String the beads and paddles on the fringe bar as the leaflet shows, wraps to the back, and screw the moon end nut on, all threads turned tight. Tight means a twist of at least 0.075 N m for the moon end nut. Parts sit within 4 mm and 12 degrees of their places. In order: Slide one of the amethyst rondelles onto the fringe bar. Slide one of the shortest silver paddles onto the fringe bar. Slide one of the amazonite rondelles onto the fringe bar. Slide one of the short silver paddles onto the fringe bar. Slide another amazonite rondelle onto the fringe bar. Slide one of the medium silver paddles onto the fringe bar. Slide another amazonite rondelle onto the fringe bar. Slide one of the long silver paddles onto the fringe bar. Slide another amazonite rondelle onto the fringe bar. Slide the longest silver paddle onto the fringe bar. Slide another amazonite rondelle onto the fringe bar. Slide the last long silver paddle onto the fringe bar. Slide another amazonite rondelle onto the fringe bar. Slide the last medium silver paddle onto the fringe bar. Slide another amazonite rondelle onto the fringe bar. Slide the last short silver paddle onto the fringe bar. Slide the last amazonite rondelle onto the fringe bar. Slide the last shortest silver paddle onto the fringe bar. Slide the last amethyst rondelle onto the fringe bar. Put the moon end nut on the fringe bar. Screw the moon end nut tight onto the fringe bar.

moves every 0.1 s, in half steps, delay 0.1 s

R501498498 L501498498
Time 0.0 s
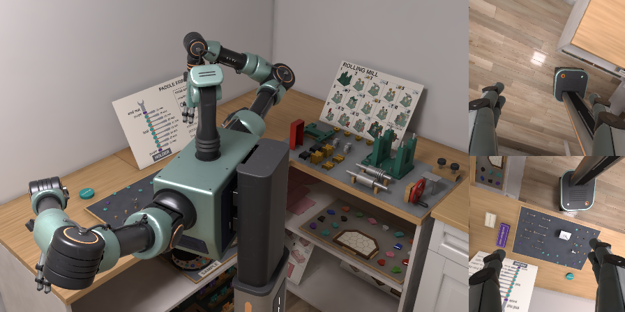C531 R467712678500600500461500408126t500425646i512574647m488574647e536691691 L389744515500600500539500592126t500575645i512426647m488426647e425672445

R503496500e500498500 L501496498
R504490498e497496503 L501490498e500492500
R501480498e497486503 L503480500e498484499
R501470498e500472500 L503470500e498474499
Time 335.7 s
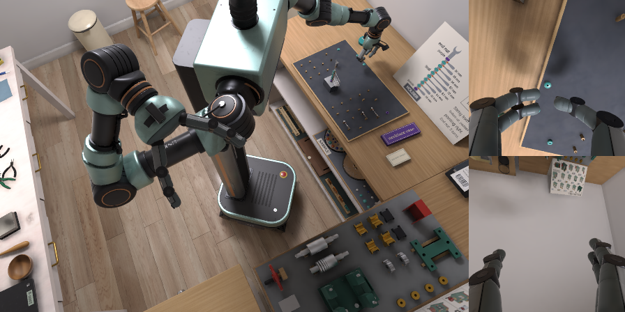C565 R464619299564539434574495568126t500425646i512574647m488574647e397665313 L614812514500600500422500437018t500518630i512483630m488483631e545718496

R498538499e500540500 L498538499e499540502
R498538499e499540502 L500536500e499542502
R498528499e499530504 L500528500e499532502
R498514499
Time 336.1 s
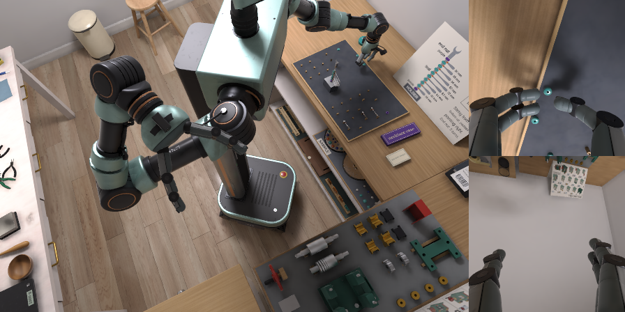C565 R464627299564539434573495568126t500425646i512574647m488574647e397672312 L614819514500600500422500437018t500518630i512483630m488483631e545725496

hold
hold
R498500499
hold
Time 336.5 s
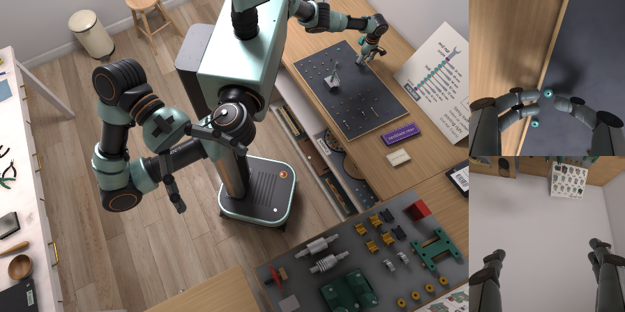C565 R464628299564539434573495568126t500425646i512574647m488574647e397674312 L614820514500600500422500437018t500518630i512483630m488483631e545727496

L498500499
L498506499
L498512499500498500500
L500514500
L500512500
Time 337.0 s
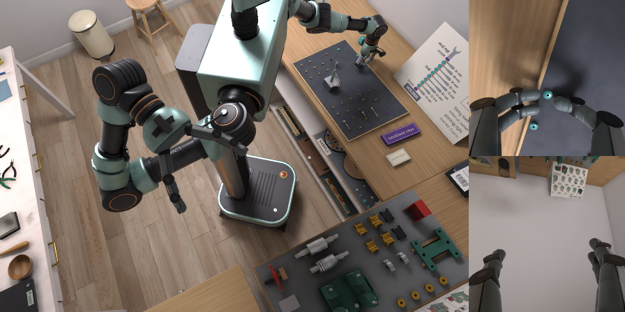C565 R464628299564539434573495568126t500425646i512574647m488574647e397674312 L614822514500600500423500436018t500518630i512483630m488483631e546727495

hold
hold
Lt500498500i500501500m500501500
Lt500494500i500505500m500505500
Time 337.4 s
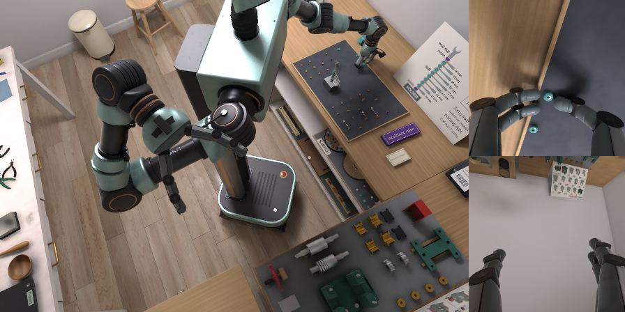C565 R464628299564539434573495568126t500425646i512574647m488574647e397674312 L614823514500600500423500436018t500518629i512483630m488483630e548726494

L498502499
Li500505500m500505500
Lt500497500i500505500m500505500
Li500505500m500505500
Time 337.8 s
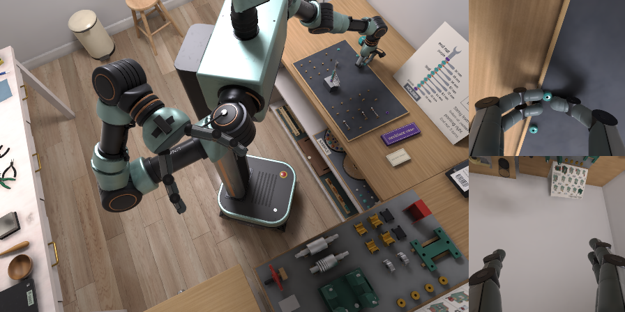C565 R464628299564539434573495568126t500425646i512574647m488574647e397674312 L614823514500600500423500436009t500513629i512487630m488487630e548726494

Lt500502500i500499500m500505500
Li500499500m500505500
Lt500500499i500501500m500499500
Lt500498500i500502500m500499500
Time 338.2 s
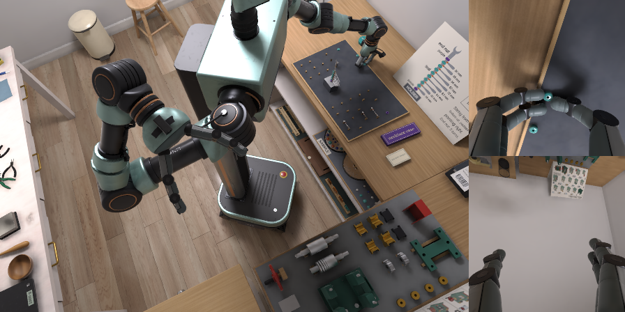C565 R464628299564539434573495568126t500425646i512574647m488574647e397674312 L614823514500600500423500436006t500513629i512488630m488493630e547726494

Lm500499500
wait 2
Lt500498499i500502499
R499492502e499494502 L498494499e500496500
R499478502e499480502 L498482499e500482500
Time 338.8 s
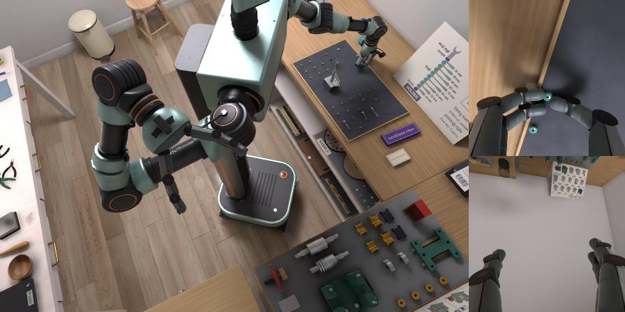C565 R464628299564539434573495568126t500425646i512574647m488574647e397674312 L614823514500600500423500436005t500512629i512489630m488492630e547726494

R500464500e500466500 L500464500e500466500
R498460499e501460496 L500458500e502458499
R496466499e501466496 L498462499e502462499
R496480499e501480498 L498478499e501478498
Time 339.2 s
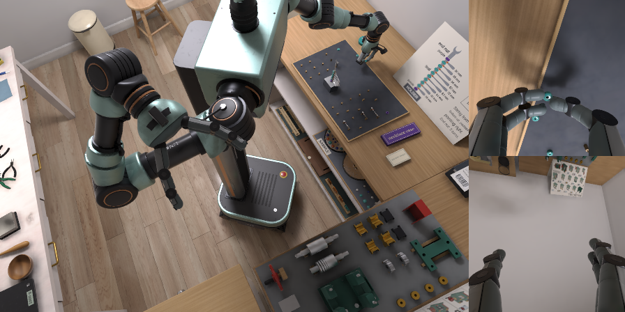C565 R464621299564539434574495568126t500425646i512574647m488574647e397668313 L614816514500600500423500436005t500512629i512489630m488492630e547720494

R498492499e500494500 Le500492500
hold
hold
hold
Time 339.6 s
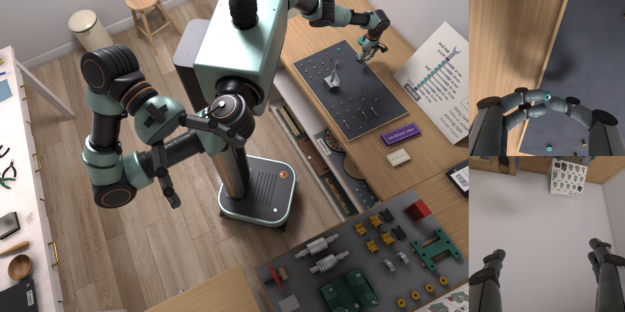C565 R464619299564539434573495568126t500425646i512574647m488574647e397665313 L614815514500600500423500436005t500512629i512489630m488492630e547717494

L495478496500498500500
L488460492500494500500
L473446486500490500500
L463440478500488500500
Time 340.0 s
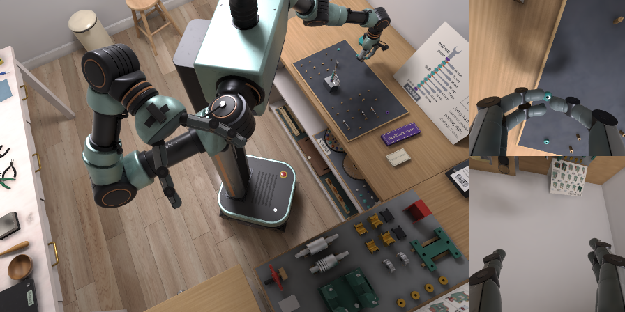C565 R465619299564539434573495568126t500425646i512574647m488574647e397665313 L612810513500600500425500434005t500512629i512489630m488492630e542719497

L455442470500488500500
L450442466500486500500
L448442464498484499500
L448444464498484501500
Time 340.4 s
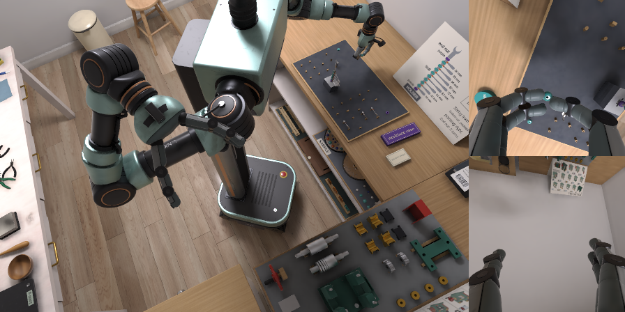C565 R464619299564539434574495568126t500425646i512574647m488574647e397665313 L603797507501600501431501427005t500512629i512489630m488492630e527721508

L446444463499484502500
L448446464499484502500
L447446461498484501500
L446448463498486501500
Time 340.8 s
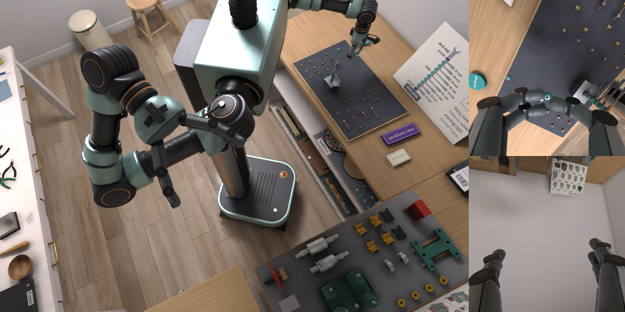C565 R464619299564539434574495568126t500425646i512574647m488574647e397665313 L592786499500600501440501420005t500512629i512489630m488492630e517715518

L443452460500484500500
L440456457500484500500
L438466456498484501500
L436476456498484501500
